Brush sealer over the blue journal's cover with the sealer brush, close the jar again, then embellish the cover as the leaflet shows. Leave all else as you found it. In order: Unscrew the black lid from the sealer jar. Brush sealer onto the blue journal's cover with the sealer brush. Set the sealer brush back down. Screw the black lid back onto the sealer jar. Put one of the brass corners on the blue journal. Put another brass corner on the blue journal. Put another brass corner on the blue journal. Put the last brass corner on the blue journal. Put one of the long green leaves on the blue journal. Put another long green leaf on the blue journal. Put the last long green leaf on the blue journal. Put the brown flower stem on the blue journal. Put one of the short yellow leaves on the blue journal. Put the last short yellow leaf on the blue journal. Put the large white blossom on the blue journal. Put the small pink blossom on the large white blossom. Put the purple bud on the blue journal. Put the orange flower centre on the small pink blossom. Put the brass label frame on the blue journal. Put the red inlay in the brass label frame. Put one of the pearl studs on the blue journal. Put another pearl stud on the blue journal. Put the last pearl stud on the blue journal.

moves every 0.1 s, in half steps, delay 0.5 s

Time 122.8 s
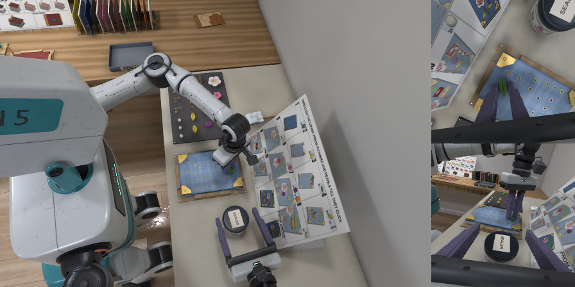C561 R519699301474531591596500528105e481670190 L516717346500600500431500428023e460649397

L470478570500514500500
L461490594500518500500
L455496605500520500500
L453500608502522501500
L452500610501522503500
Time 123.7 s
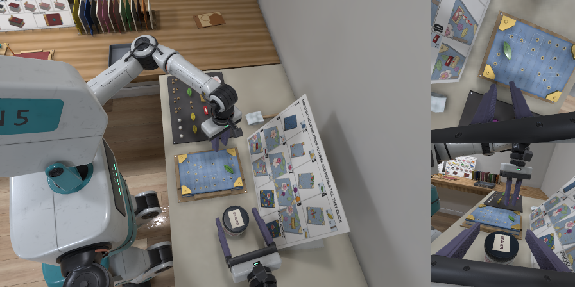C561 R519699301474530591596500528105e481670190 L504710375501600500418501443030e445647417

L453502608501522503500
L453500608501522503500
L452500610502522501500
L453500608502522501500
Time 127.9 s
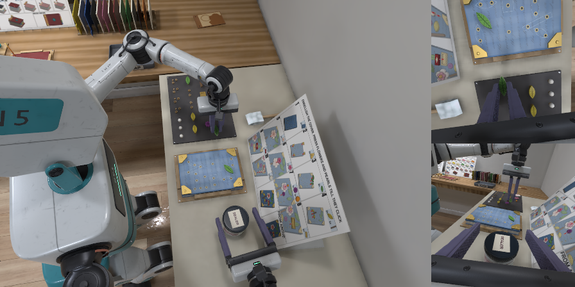C561 R519699301474531591596500528105e481670190 L507710377500600500401500483017e445649418

L511528479499500497500
L504520495
hold
L500500500
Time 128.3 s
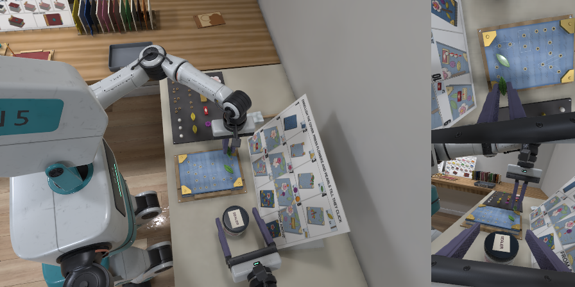C561 R519699301474531591596500528105e481670190 L518711357499600501401499484017e458649401

hold
hold
L499506502
L499512502
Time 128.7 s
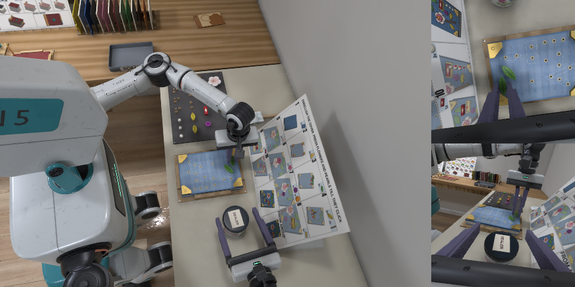C561 R519699301474531591596500528105e481670190 L519714355500600500401500484017e459651400

L500512500
L500510500e500498500
hold
L500504500
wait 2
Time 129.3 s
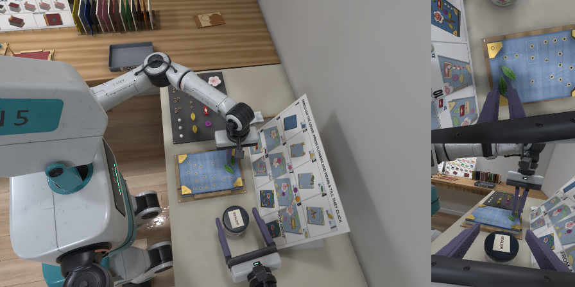C561 R519699301474531591596500528105e481671190 L519716355500600500401500484017e459652400

L500500500
hold
hold
hold
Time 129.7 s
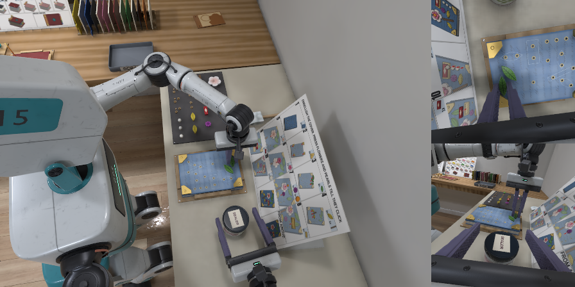C561 R519699301474531591596500528105e481670190 L519717355500600500401500484017e459651400

L500500500500500500515
L500500500500500500506
hold
hold
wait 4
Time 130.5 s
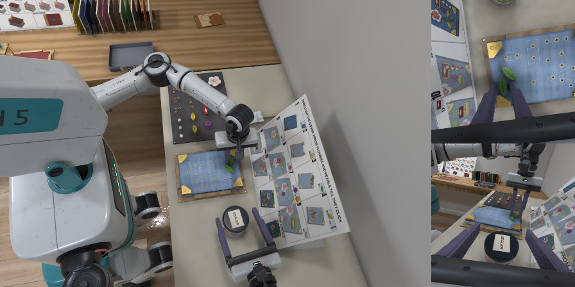C561 R519699301474531591596500528105e481670190 L519717355500600500401500484032e459651400

L500492500
L499474502
L493462517500500500506
L477468549
L464482578
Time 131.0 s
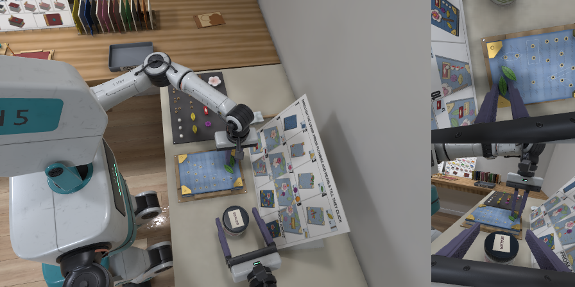C561 R519699301474531591596500528105e481670190 L519717355500600500401500484023e459651400

L458494597
L453500604500502500500
L452500606
L452500606
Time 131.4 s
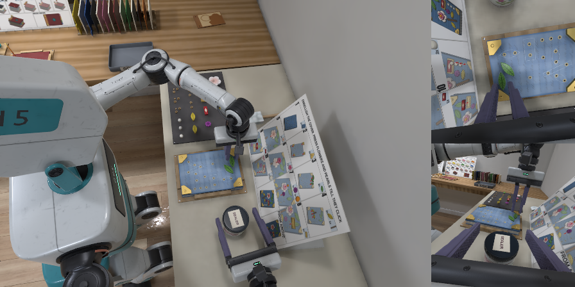C561 R519699301474530591596500528105e481670190 L517711360500600500401500484025e456648404

L452500606501502503500
L452500606e429502548
L452500606
L452500606
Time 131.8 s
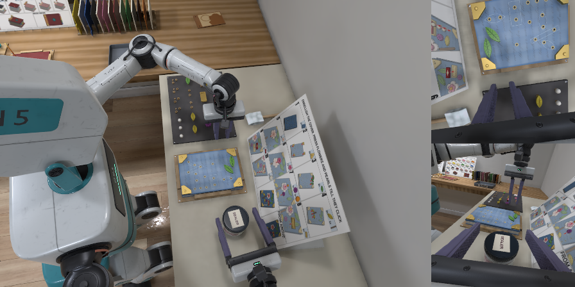C561 R519699301474530591596500528105e481670190 L507710382501600500401501485029e442649421

L452500606
L452500606500502500500
L452500606
L452500606502502501500
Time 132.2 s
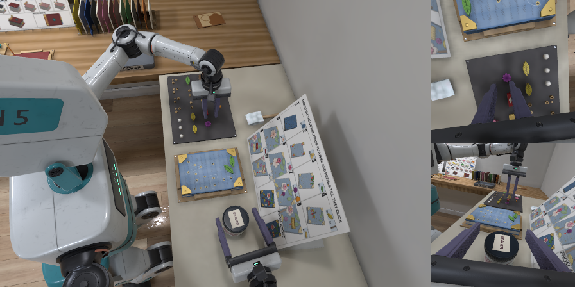C561 R519699301474530591596500528105e481670190 L497710405500600500401500486029e427651432

L452500606
L454504600e459502508
L460512587
L469522567
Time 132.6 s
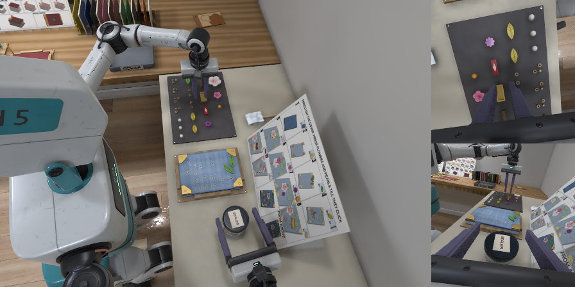C561 R519699301474531591596500528105e481670190 L485710431501600499401501487029e412654439

L484534537502502501500
L494534513
L499518502
hold
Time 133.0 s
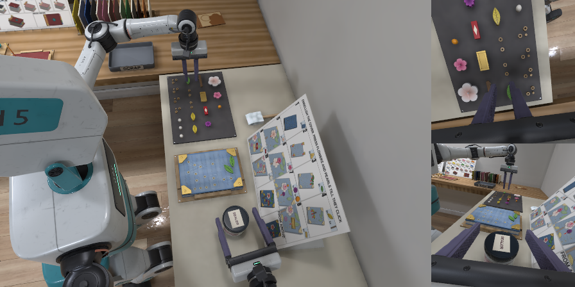C561 R519699301474531591596500528105e481670190 L476711450500600500401500487029e403656441

hold
L498506499500494500500
L496514500500488500500
L496518500
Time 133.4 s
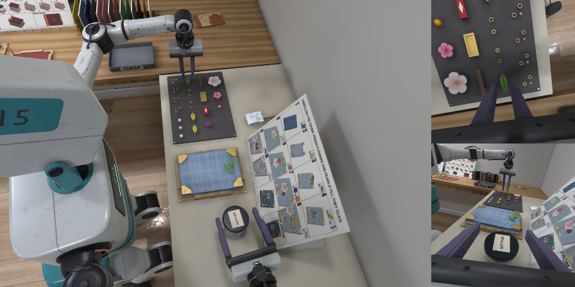C561 R519699301474531591596500528105e481670190 L474717455500600500401500488029e401658441

L498516499500498500483
L500510500
hold
L500500500
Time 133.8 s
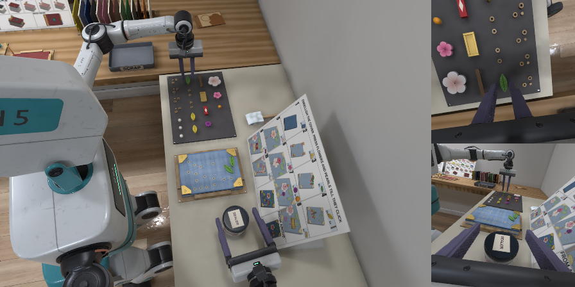C561 R519699301474531591596500528105e481670190 L473719455500600500401500483029e400659441

L500496500
L501476498500498500494
L502454494
L509450474500490500500
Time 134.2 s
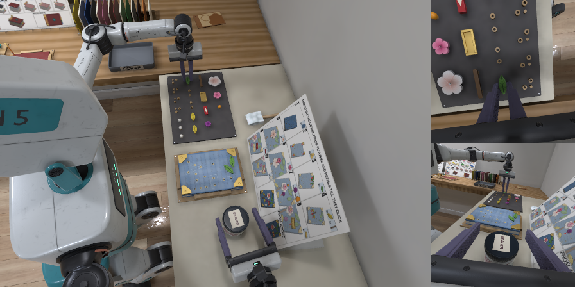C561 R519699301474531591596500528105e481670190 L473720455500600500401500483017e400659442

L517460446499480502500
L530476417499470502500
L536492396500460500500
L538500388500456500500e539486491
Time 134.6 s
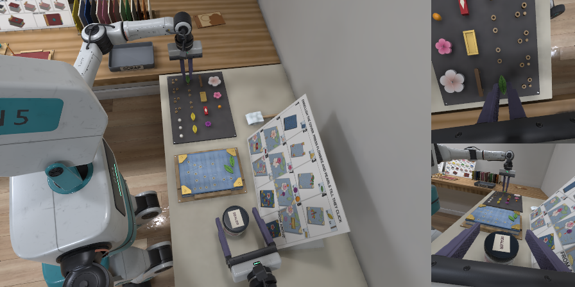C561 R519699301474531591596500528105e481670190 L474715454500600500402500482017e400658441

L539500384498456499500e545480487
L539500384498456499500
L541500385498456499500
L540500387498456499500
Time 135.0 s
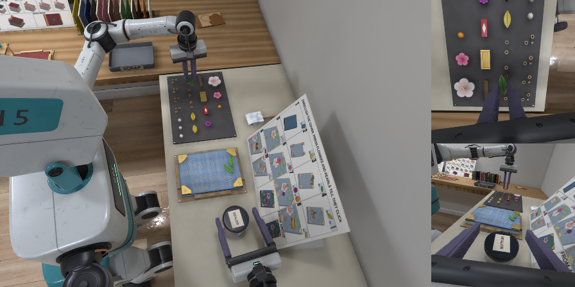C561 R519699301474531591596500528105e481670190 L479710438500600501408500461017e406656440

L539500386498456499500
L539500386498456499500e569480460
L539500386498456499500e570480454
L540500387498456499500e571482446
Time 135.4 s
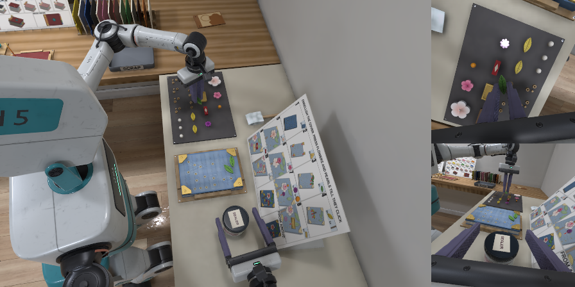C561 R519699301474531591596500528105e481670190 L488710412500600501426500433017e418652436

L541500385498456499500e573484438
L541500385500456500500e569484432
L539500386501456498500
L539500386499458497500
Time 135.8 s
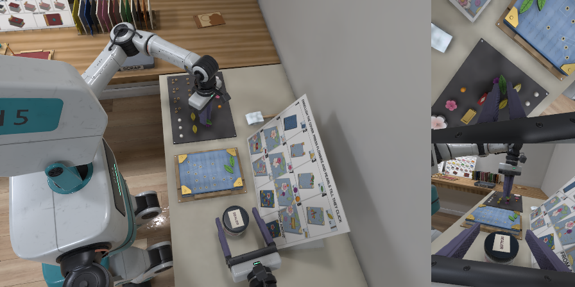C561 R519699301474531591596500528105e481670190 L496710387499600501452500412017e433648427

L540500389499458497500
L535504400498462499500
L529508419498468499500
L518518449498480499500
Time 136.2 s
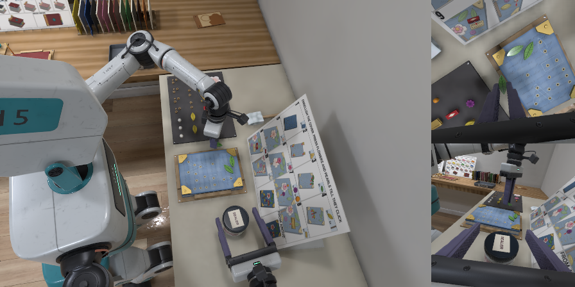C561 R519699301474531591596500528105e481670190 L505710362499600501483501401017e449644411

L508528477501490498500
L503522493
L501508498
hold
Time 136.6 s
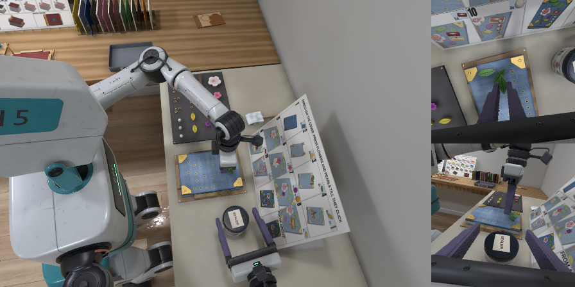C561 R519699301474531591596500528105e481670190 L512711340499600500512500401017e460644393

hold
L499504502
L497510501
L498514499
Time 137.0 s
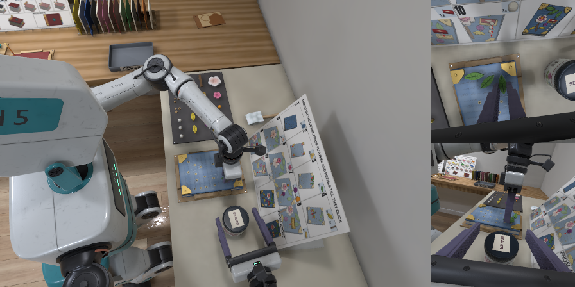C561 R519699301474531591596500528105e481670190 L513715337500600501516501401017e462645391

L500512500
hold
hold
L500500500
hold
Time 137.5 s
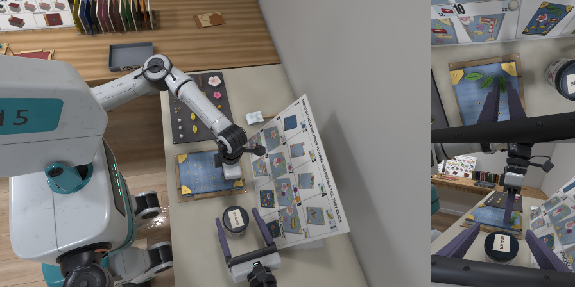C561 R519699301474531591596500528105e481670190 L513716337500600501516501401017e462646391

hold
hold
L500500500500500500515
L500500500500500500506
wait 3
L500484500
L500466504
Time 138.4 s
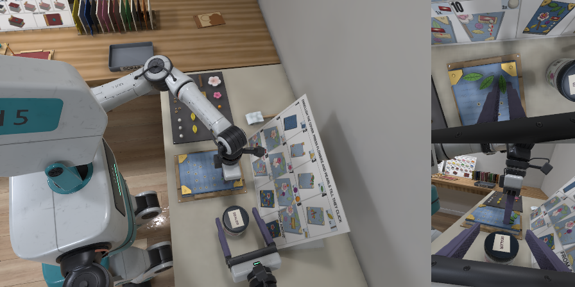C561 R519699301474531591596500528105e481670190 L513717337500600501516501401017e462646391

L493464532500488500500
L485476565499474502503
L480488592497466501500
L478498606500460500500
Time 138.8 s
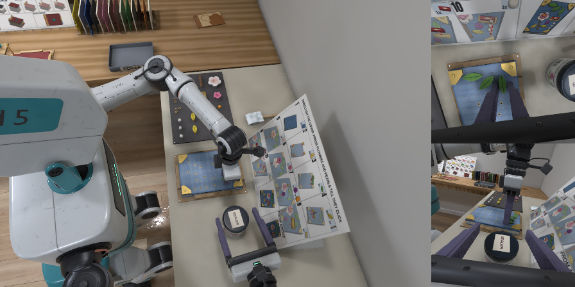C561 R519699301474531591596500528105e481670190 L513716337500600501516501401023e461646391

L476500612502456501495
L476500612499456502500
L476500612499458502500
L476500612502458501505
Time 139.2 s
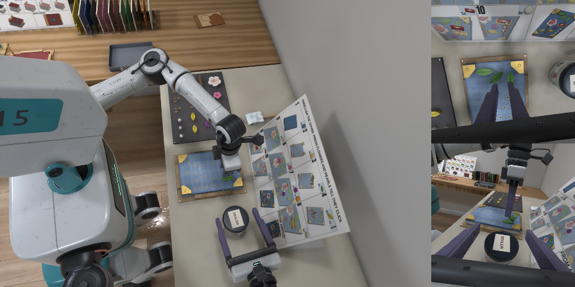C561 R519699301474531591596500528105e481670190 L511710346500600500529500404023e456643401

L476500610502458501500
L476500612502458501500e442500544
L476500612502458501500
L476500612502456501500
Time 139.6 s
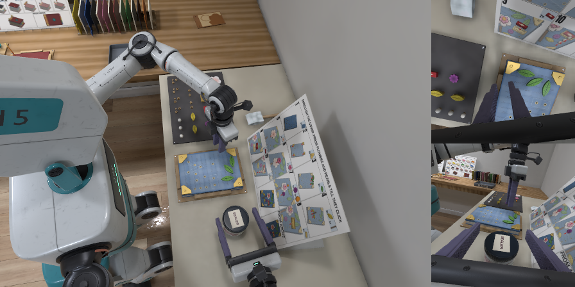C561 R519699301474530591596500528105e481670190 L506710371500600499558499419026e444643418

L476500612502456501500
L476500612500458500500
L476500612500458500500
L476500612502458501500
